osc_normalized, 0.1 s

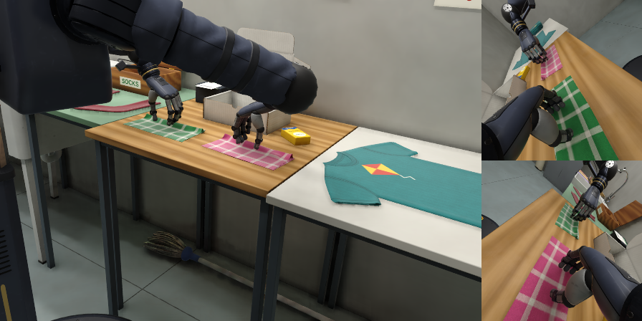R 553 -53 34, 0 1 -100, -13 99 0, 46, tips 15 16 124, 21 77 125, 4 77 125, -13 77 122, -28 80 109. L 474 257 33, 0 0 -100, -28 96 0, 45, tips 15 -16 124, 21 -77 126, 4 -77 126, -12 -77 121, -28 -79 109. Base. Camera -253 -834 445, 65 65 -39, 72 -69 6

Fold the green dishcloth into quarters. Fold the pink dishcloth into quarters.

[0.001, -0.003, -0.050, 0.000, 0.000, 0.000, 0.05, 0.000, 0.000, 0.000, 0.000, 0.000, 0.000, 0.000, 0.000, 0.000, 0.000, 0.000, 0.000, 0.000, 0.000, 0.000, -0.002, -0.003, -0.047, 0.000, 0.000, 0.000, 0.05, 0.000, 0.000, 0.000, 0.000, 0.000, 0.000, 0.000, 0.000, 0.000, 0.000, 0.000, 0.000, 0.000, 0.000, 0.000, 0.000, 0.000, 0.000]
